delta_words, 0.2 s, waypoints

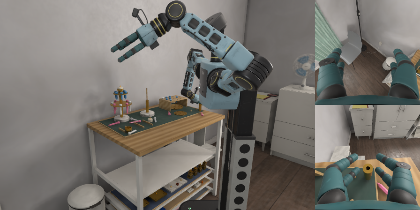R 375 513 1867, 66 50 56, 65 -1 -76, 39, tips 19 -28 131, 19 27 130, -19 27 131, -19 -27 131. L -122 39 774, -84 54 1, 1 0 100, 112, tips 19 66 131, 19 -66 131, -19 -66 131, -19 66 131. Base. Camera 606, 0 28 96, 100 0 0

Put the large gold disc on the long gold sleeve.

R right 0 open 2t500500500i500502500m500503501r500499500 L right 0 B500500500
